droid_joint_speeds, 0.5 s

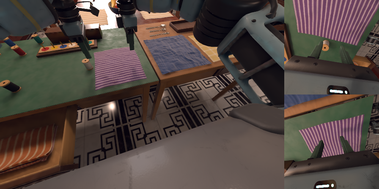R joints 140 7 -100 44 -75 94 -53, 679 -101 886, 0 1 -100, -100 0 0, 53. L joints 136 6 -89 44 95 -99 -51, 675 95 885, 0 1 -100, -100 -1 0, 55. Torso joints 253. Base. Camera 226 -21 1139, 52 -16 -84, -30 -96 0

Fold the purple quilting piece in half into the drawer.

[0.00, 0.01, 0.00, 0.01, 0.00, 0.00, 0.01, 0.52, 0.00, 0.00, 0.00, 0.01, 0.00, 0.00, 0.01, 0.50, 0.000, 0.003, -0.034, 0.000]
